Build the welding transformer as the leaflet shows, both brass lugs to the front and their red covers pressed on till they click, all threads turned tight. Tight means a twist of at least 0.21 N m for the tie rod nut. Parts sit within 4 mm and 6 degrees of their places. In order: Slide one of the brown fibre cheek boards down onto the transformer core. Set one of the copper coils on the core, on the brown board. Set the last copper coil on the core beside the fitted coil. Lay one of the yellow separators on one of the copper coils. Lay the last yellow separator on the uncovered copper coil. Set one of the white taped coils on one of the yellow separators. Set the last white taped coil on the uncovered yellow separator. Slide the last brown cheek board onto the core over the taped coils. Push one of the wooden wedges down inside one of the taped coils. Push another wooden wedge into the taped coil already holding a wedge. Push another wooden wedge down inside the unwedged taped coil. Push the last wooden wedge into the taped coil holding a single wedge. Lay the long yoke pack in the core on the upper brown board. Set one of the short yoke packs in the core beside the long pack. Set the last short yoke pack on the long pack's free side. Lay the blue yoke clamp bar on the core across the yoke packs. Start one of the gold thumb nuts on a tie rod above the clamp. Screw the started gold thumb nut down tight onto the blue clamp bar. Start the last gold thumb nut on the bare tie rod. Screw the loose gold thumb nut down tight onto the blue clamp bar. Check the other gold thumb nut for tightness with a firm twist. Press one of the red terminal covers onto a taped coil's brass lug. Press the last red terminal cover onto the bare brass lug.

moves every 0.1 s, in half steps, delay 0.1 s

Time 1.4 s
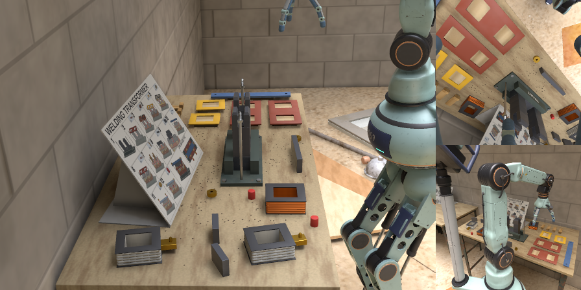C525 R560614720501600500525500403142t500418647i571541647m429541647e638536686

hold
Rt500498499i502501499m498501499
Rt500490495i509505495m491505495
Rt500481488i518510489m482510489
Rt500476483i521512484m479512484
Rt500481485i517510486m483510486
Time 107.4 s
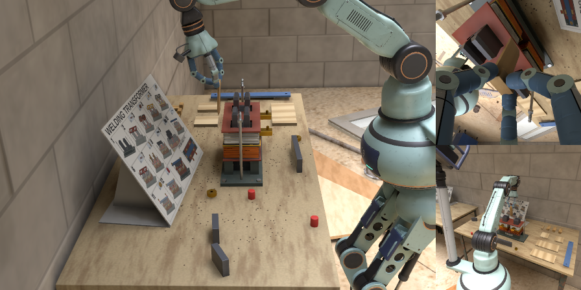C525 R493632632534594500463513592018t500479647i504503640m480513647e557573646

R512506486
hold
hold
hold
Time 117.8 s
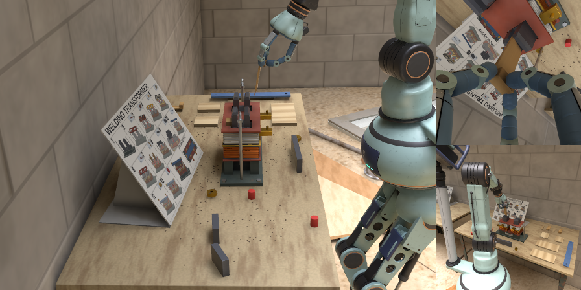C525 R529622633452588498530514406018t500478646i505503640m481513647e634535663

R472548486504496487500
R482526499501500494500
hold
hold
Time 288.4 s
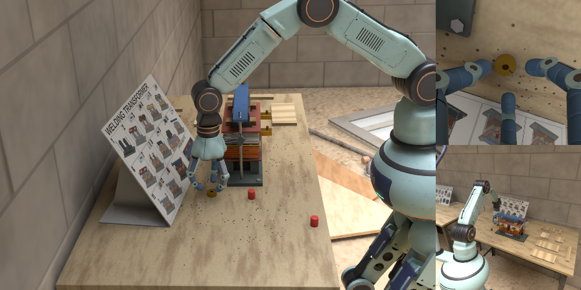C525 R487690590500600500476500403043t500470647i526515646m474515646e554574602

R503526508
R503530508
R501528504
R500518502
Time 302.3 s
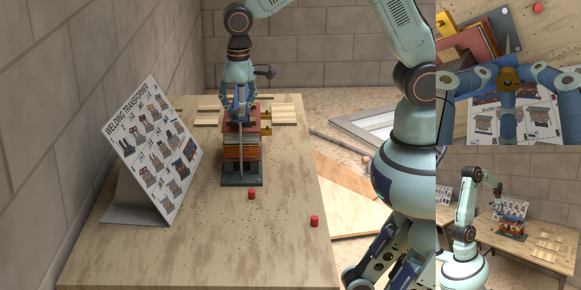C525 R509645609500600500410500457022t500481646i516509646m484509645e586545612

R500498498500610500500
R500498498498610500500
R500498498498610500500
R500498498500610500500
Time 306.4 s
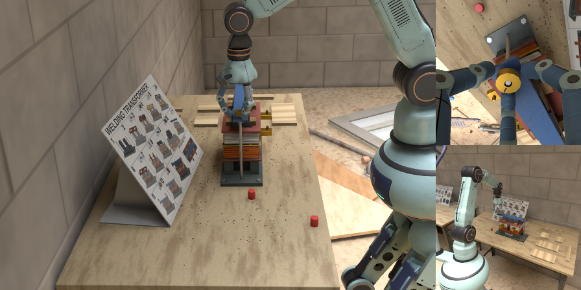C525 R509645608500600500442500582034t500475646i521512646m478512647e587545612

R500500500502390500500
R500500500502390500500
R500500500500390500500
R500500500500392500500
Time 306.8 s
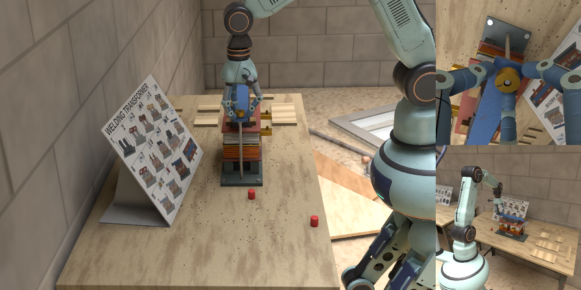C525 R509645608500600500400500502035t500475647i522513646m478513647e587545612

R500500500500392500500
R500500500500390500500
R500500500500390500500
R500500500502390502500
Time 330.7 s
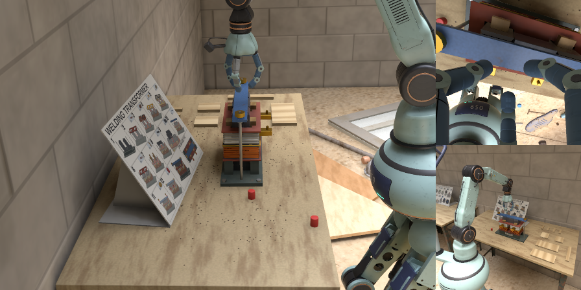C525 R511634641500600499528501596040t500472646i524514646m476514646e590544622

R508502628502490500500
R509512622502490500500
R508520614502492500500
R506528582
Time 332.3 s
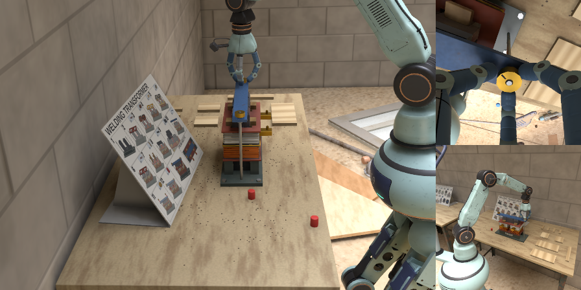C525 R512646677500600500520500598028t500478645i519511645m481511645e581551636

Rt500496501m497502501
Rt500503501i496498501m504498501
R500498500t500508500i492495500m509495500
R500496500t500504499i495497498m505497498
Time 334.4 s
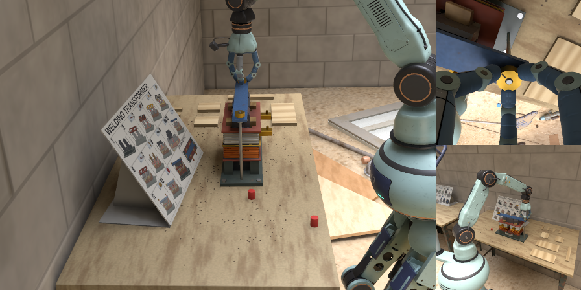C525 R513645677500600500523500597021t500482645i517510646m484509645e581551635

R498496498500544500500i476486484
R498496500500544500500m520484486
R498496500500544500500i473489484m519483486
R498496500500536502500
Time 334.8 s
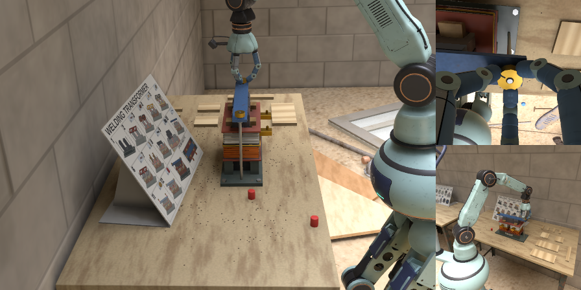C525 R513645676500600500551500586020t500483645i519506646m487510645e581551635

R498496502500518502500i471492484m517483487
hold
Ri470494483m515483487
Ri469495483m515482487
R496496503500510500500
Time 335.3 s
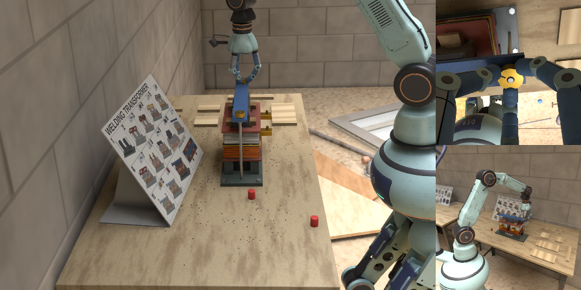C525 R513645676500600500563500577020t500483645i521505646m488510645e582550635

R496496503500522500500
R498498502500532500500t501517490i468496483m515482487
R498498502500534500500
R500498502500526500500t501517491i469498484m517480486
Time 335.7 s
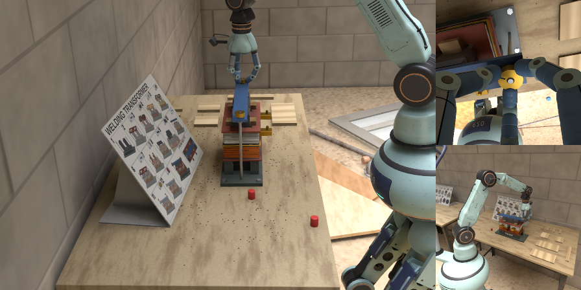C525 R512645677500600500575500566020t500483645i519504646m486511645e581551635

R502496500500514500500t501517491i470500484m518478485
hold
Rt501516491i470502484m517476484
hold
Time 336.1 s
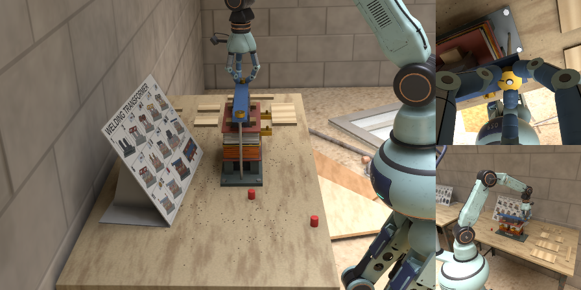C525 R512645677500600500580500559020t500484645i518504645m486512645e581551636

R504498499500508500500t501516491i469503484m516475485
R504498499500520500500
R504498499500530500500
R504498497500534500500t501517491i468505484m515474484
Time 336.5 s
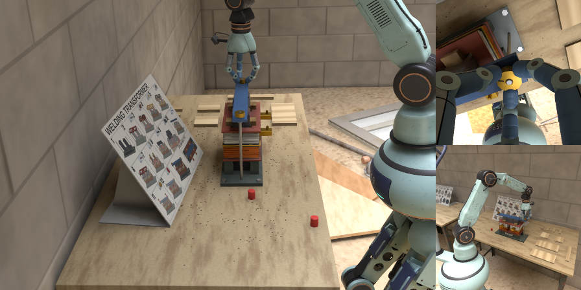C525 R512645677500600500587500549020t500483645i518503645m485512645e581551636

R504498497500528500500t501517491m515473484
Rt501517491i468506484m514471484
R504498497500506500500t501517491
Rt501517491m514470483
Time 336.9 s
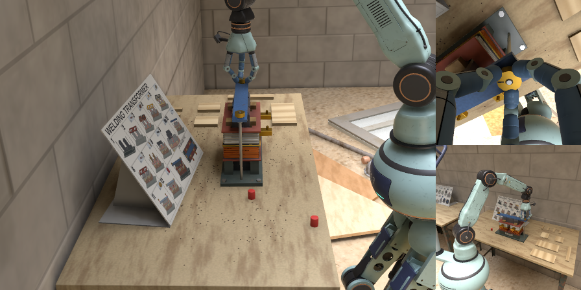C525 R512645677500600500592500540020t500483645i518503645m485513645e581551636

Rt502517491
Rt501509496i483499493m511487493
R504496497t500501500i500499500m501500500
Rt500498500i502501500m498501500
Rt500496500i503504500m495501500
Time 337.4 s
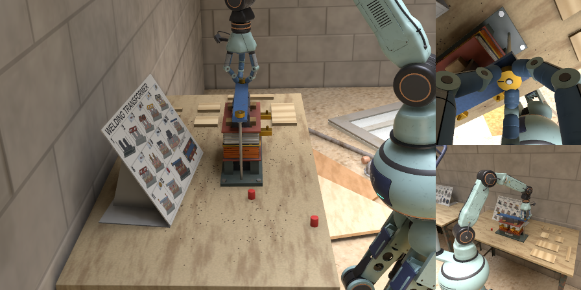C525 R512645677500600500592500539023t500482646i520502646m486514646e581551635

Rt500492500i506508500m491502500
Rt500490500i507509500m491502500
Rt500493501i504510501m494501501
Ri501506501
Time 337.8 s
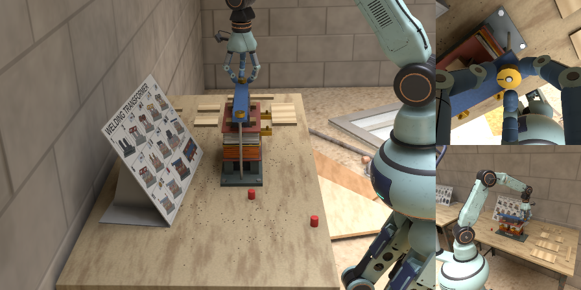C525 R512645677500600500592500538036t500475646i525508646m479515646e581551635

Ri499503501m498499501
R500502500
Ri499500500
hold
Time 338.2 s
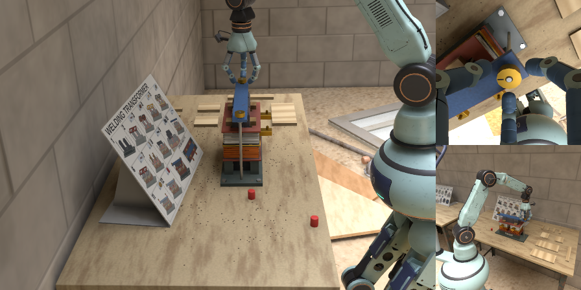C525 R512645677500600500592500538043t500471646i526514647m475515647e581551635

hold
R501474496t500502500i496498499m503498499
R504450487500496500500t500506498i492496497m508495497
R516444453500484500500t500502500i497498499m504498499
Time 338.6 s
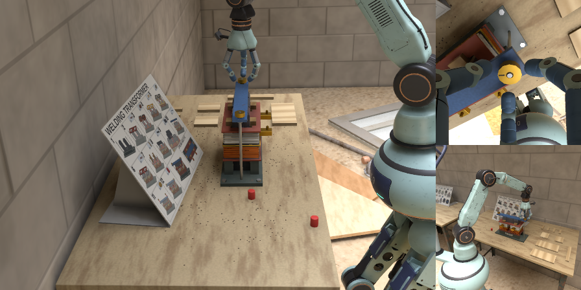C525 R513640675500600500592500539037t500473646i523513646m477513646e583549634

R528452415500468500500t500499501i502501501m499501501
R537470394500444500500
R538488385500424500500i503502501
R538504383500416500500t500499500m498501500
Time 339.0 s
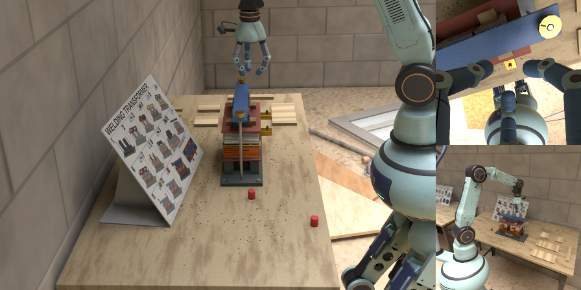C525 R520633654500600501570500572039t500473647i524513647m477514647e596542623

R536516384500412498500
R534526386500410498500
R531534389498412498500
R527542389498412500500
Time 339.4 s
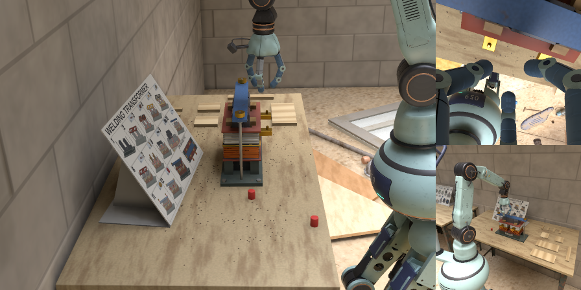C525 R528638629500600501510499599040t500472647i524514647m476514646e605538616

R525550391498412500500
R519556392498412498500
R511564395500410498500
R500574401500410500500
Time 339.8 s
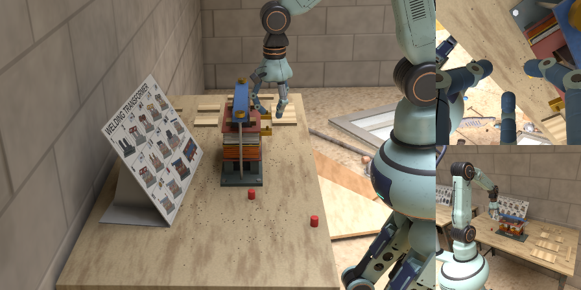C525 R533650606500600501446499584040t500472647i524514647m476514646e604539613

R487580409498410500500
R469588424498410500500
R449596443498414500500
R434602461498428500500
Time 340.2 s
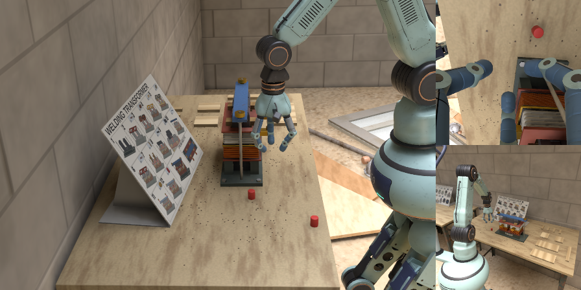C525 R528665591500600501408499540040t500472647i524514647m476514646e592543608

R430600478498446500500
R448586491498470500500
R472566500498488502500
R490536501
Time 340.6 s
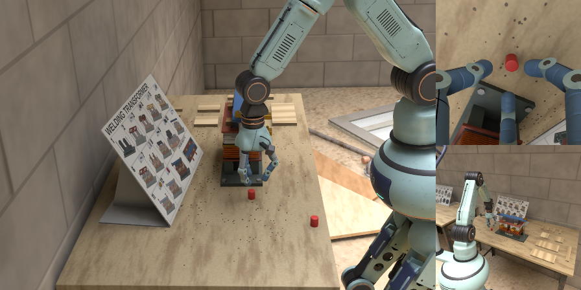C525 R516686587501600500400501507040t500472647i524514647m476514646e570557602

R496512501
R500502500500500500500
hold
hold
R498514502
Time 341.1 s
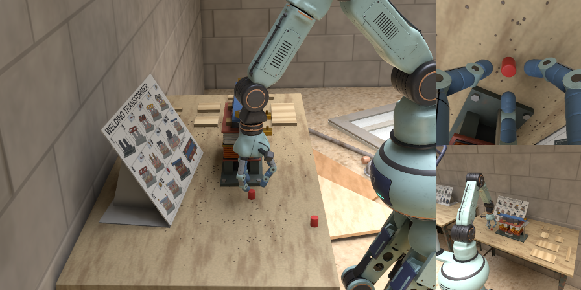C525 R516688587500600500400500506040t500472647i524514647m476514646e569558601

R497526507500498500500
R497530505
R500526502
R500516500
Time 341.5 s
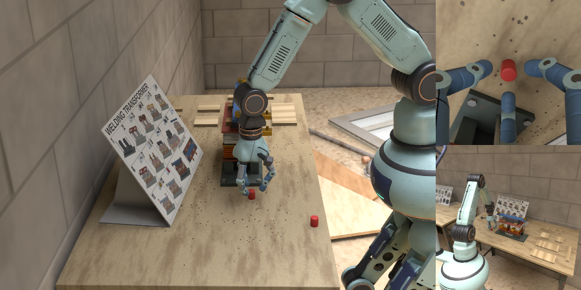C525 R515692588500600500400500505040t500472647i524514647m476514646e566561601

hold
hold
hold
Rt500512500i490494500m510494500
hold
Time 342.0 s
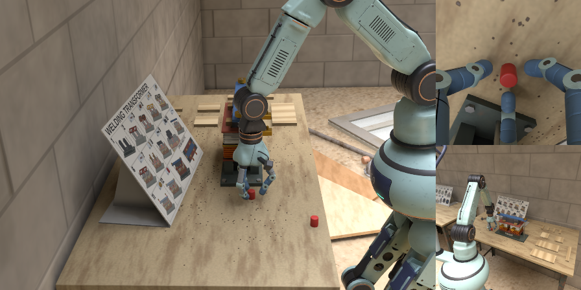C525 R515694588500600500400500505040t500472647i524514647m476514646e565562601

Rt500513500i489494500m510494500
Rt500506500i495497500m507496500
Rt500506500i495497500
Rt500504498i495497497m505497497
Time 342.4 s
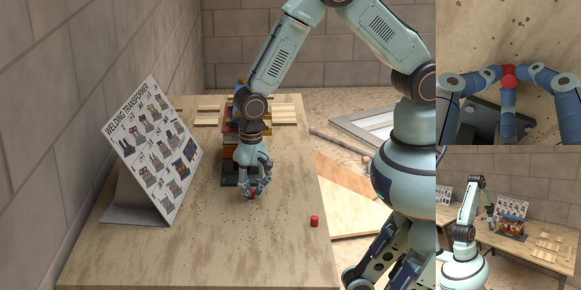C525 R515694588500600500400500506017t500485647i515508647m485508647e565562601

Rt500511493i485492491m514492491
Rt500518489i478487484m522487485
Rt500519489i476486484m523487484
hold
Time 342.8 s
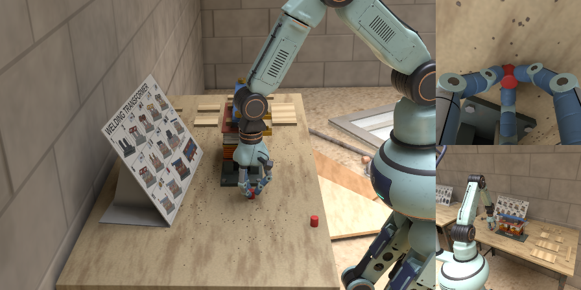C525 R515694588500600500400500506013t500487646i513507646m487508646e565562601

Ri478487485
hold
hold
R504478499
R512454502
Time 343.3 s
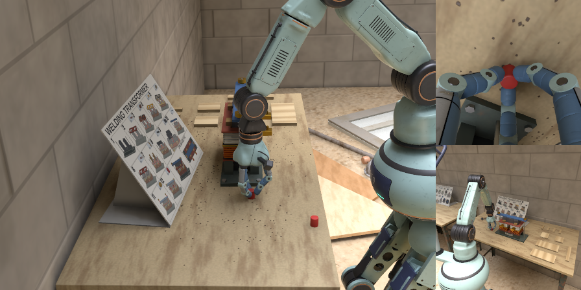C525 R515694588500600500400500506013t500487646i513507646m487508646e565562601

R537434507
R561424516
R573418528
R573420544
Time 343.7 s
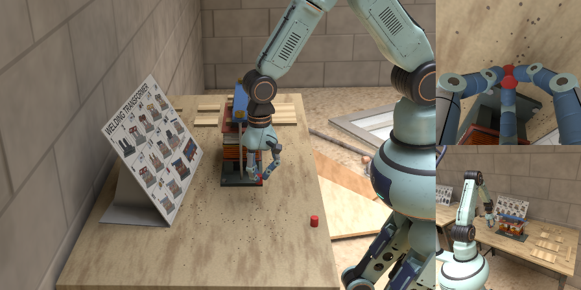C525 R525679590500600500400500505013t500487646i513507646m487508646e582548605

R562424566
R544426585
R524436598502502498500
R509448606
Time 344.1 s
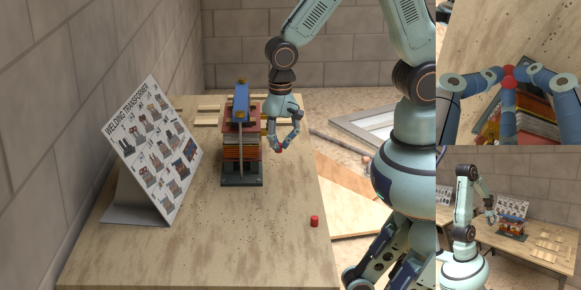C525 R536662605499600499400499506013t500487646i513507646m487508646e600540613

R498458613
R491466619502500500500
R485476621
R483486622
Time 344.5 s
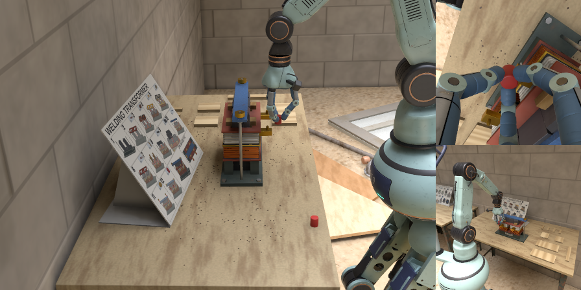C525 R536654630500600499400500506013t500487646i513507646m487508646e603539617

R482496616
R481502606
R485512577
R491518548
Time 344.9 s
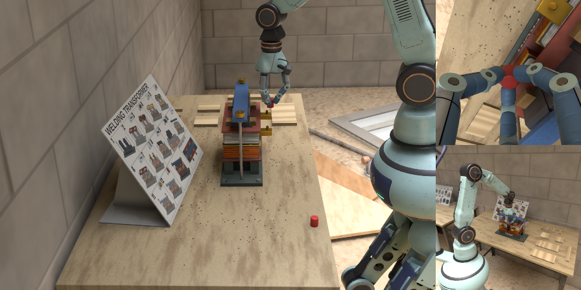C525 R532653650500600499400500506013t500487646i513507646m487508646e597541622

R497514521i477488485m523487484
hold
hold
hold
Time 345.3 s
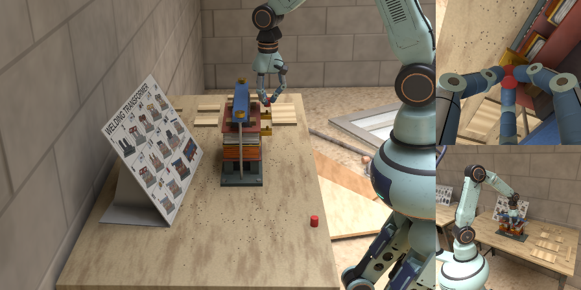C525 R531655657500600500400500506013t500487646i513507646m487508646e594542625

R496510501502500500500
R496520499
R498524498
R500522500
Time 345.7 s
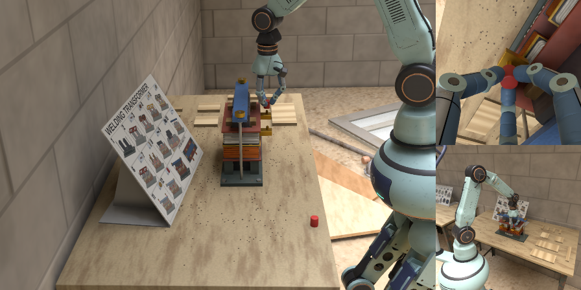C525 R530658657500600501400500506013t500487646i513507646m487508646e592543626

R500514500
hold
hold
hold
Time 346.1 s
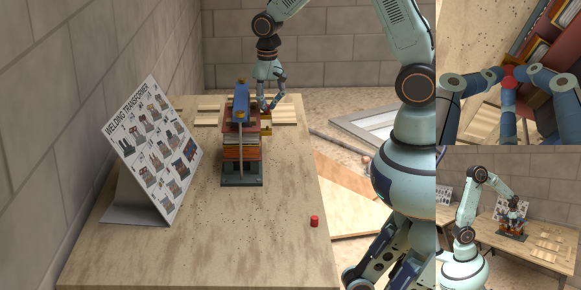C525 R530660656500600501400500506013t500487646i513507646m487508646e591544626

R500506500
R500512500
R500514500
R500516500
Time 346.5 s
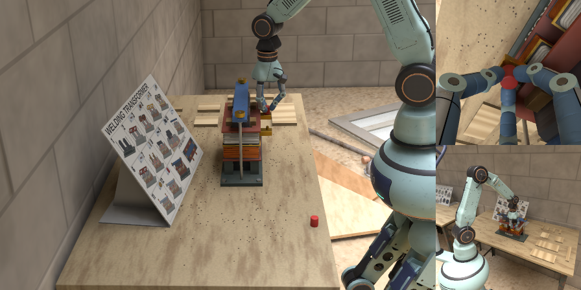C525 R531661656500600501400500506013t500487646i513507646m487508646e590544626

R498522500
R498524500
R498524502
hold
hold
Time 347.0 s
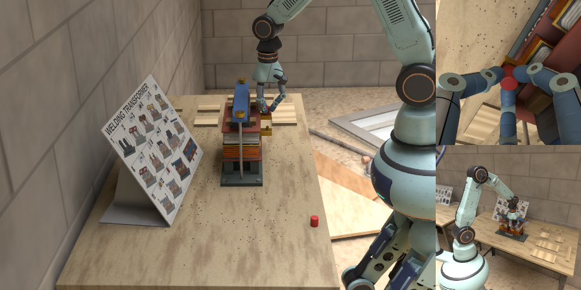C525 R531662656499600501400499506013t500487646i513507645m487507645e590544627

R498514502m522487486
R498508500
R498502500
R498496502
